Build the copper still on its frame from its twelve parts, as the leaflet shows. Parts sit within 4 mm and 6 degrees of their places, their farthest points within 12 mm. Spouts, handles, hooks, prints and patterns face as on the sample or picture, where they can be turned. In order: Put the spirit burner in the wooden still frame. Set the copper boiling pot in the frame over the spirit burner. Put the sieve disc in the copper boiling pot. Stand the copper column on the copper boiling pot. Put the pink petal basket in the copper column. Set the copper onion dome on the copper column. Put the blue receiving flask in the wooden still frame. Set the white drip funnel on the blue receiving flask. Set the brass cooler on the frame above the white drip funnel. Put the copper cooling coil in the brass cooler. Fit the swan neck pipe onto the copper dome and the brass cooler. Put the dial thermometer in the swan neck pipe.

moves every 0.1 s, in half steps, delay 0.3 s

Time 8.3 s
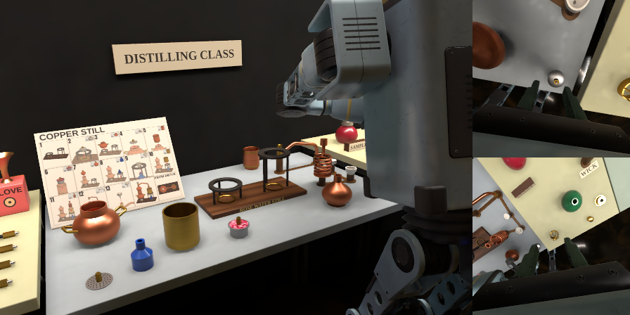C518 R652535577500600499599501514050e716505542 L620608526499600500589501546046e544545523

L502504499
hold
hold
L499508506502500499500
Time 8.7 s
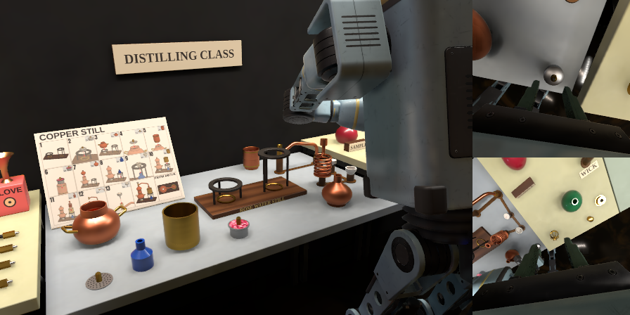C518 R652535577500600499599501514050e716505542 L622612524499600500588501547046e547548522

L499518508e498500501
L499530508
L501536509
L501534504
L500524503
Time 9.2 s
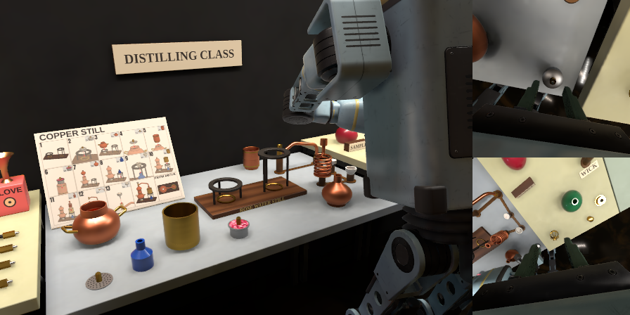C518 R652535577500600499599501514050e716505542 L622616526500600501588500547046e547548522

L500514500
hold
L500500500
L500498500500498500460
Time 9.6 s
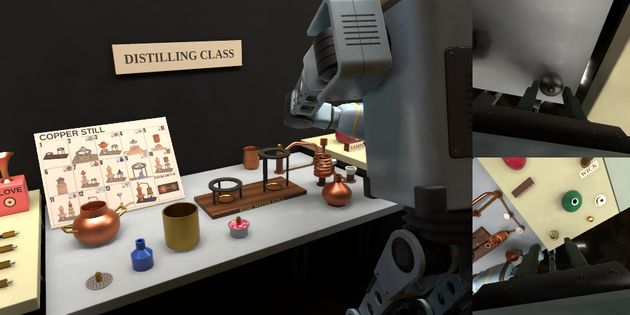C518 R652535577500600499599501514050e716505542 L622622526499600501589500547046e547551520

L500500500500498500460
L500500500499500498461
hold
L498502501500500500500
